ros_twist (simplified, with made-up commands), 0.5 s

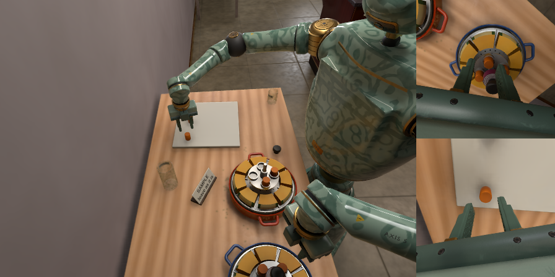R 565 -320 92, 0 0 -100, -100 3 0, 40. L 421 301 227, 0 0 -100, -3 100 0, 36. Base. Camera 648 454 867, -15 -65 -75, -95 30 -7

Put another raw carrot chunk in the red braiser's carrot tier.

right_twist: {linear: {x: 0.001, y: -0.001, z: -0.054}, angular: {x: 0.00, y: 0.00, z: -0.02}}
right_gripper: {position: 0.036}
left_twist: {linear: {x: 0.000, y: 0.000, z: 0.000}, angular: {x: 0.00, y: 0.00, z: 0.00}}
left_gripper: {position: 0.036}
cmd_vel: {linear: {x: 0.000, y: 0.000}, angular: {z: 0.000}}
